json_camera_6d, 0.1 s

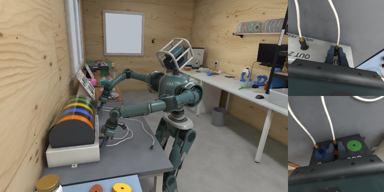R -384 114 1547, -38 90 21, 25 32 -92, 13. L -238 286 1037, -38 90 20, 25 31 -92, 13. Base. Camera 664, 3 -95 -31
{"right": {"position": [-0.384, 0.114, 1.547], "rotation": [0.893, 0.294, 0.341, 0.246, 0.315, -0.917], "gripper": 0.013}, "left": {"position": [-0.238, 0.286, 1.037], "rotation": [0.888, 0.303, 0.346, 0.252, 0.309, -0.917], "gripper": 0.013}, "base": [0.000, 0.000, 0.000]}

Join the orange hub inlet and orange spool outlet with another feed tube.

{"right": {"position": [-0.390, 0.115, 1.546], "rotation": [0.881, 0.316, 0.353, 0.255, 0.312, -0.915], "gripper": 0.000}, "left": {"position": [-0.243, 0.286, 1.036], "rotation": [0.881, 0.317, 0.351, 0.252, 0.313, -0.916], "gripper": 0.000}, "base": [0.001, 0.000, 0.000]}
